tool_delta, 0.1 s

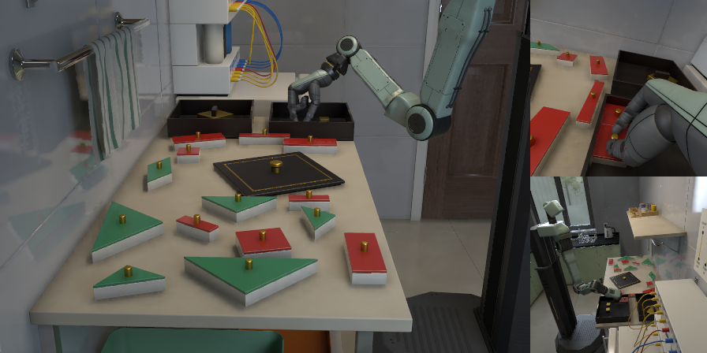R 103 480 1797, -12 91 -40, -97 -3 23, 3, tips 20 39 148, 22 68 151, 8 54 76, -14 52 68. Base. Camera 1332, 0 34 94, 100 0 0

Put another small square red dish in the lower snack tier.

R503500494500500500501t500499500i500501500m500500500r500500500
